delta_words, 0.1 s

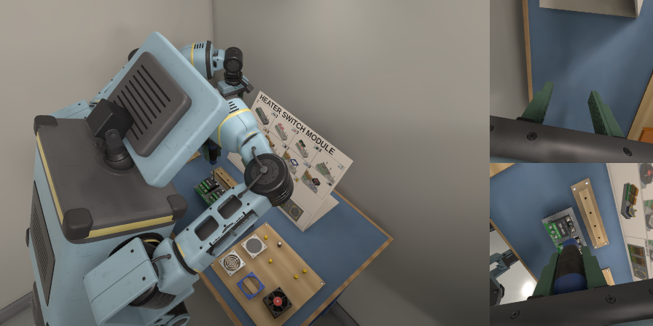R -75 774 686, 4 100 -4, 87 -1 49, 29. L -16 847 1014, 1 100 0, -85 1 -52, 51. Base. Camera 973, 3 76 64, 100 -4 0

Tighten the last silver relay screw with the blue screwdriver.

R left 2 down 3 near 1 cw 27 tipleft 1 close 29 L right 0 B500500500
